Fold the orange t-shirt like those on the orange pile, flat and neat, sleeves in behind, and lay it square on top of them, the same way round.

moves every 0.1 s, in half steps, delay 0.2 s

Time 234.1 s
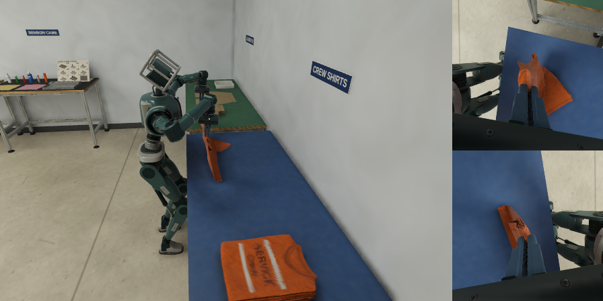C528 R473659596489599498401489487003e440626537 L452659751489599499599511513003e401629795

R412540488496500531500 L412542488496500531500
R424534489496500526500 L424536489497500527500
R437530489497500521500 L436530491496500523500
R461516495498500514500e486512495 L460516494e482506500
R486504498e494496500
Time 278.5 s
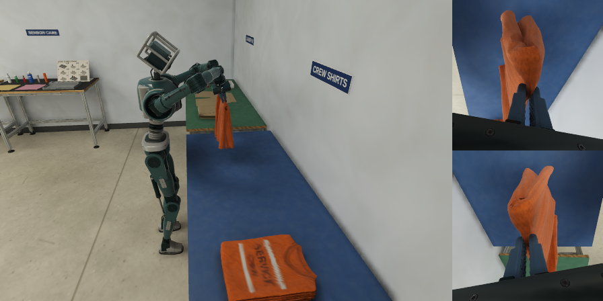C528 R499628661520594527404524484007e465577574 L494629692528592473596476515007e446601772

hold
hold
B500498500
B500497500
B499495500
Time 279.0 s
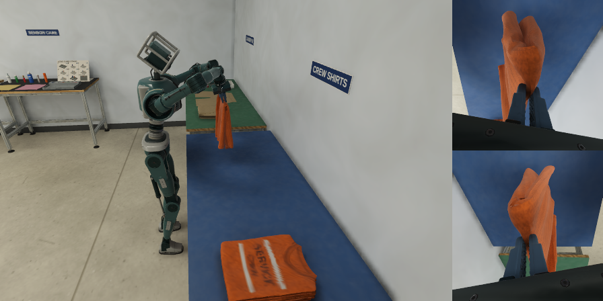C528 R499628661520594527404524484007e465577574 L494629692528592473596476515007e447601772

B499493500
L499500501 B500491500
B500490500
B499488500
B499486500
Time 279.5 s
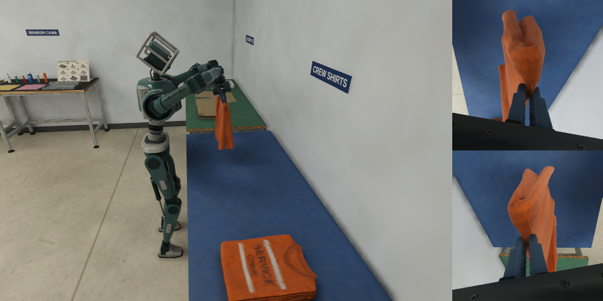C528 R499628657520594527404524484007e465577571 L494629689528592473596476515007e447601769

B499485500
B500484500
B500482501
B499480501
B499478500
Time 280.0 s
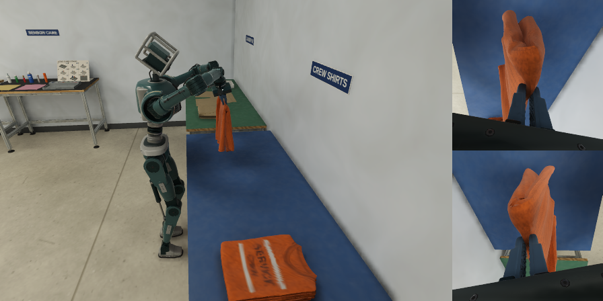C528 R500628649520594527404524484007e466577564 L494629681528592473596476515007e447601762

B499477500
B499476500
B498474500
B498472500
R500498497 B499471500
